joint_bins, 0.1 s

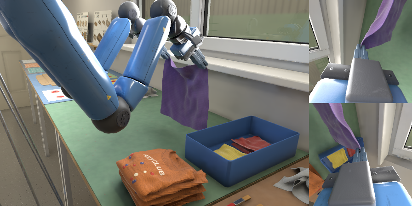R joints -17 25 121 -13 -103 -80, 613 -97 1074, 70 -1 -71, 71 0 70, 2. L joints -15 25 122 -10 -103 -82, 616 119 1078, 71 -1 -71, -71 1 -71, 2. Torso joints 638. Base. Camera 43 -699 1209, 51 80 -32, 84 -54 0

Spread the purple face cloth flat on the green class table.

127 128 127 127 128 128 0 129 128 128 129 128 128 6 128 128 128 128
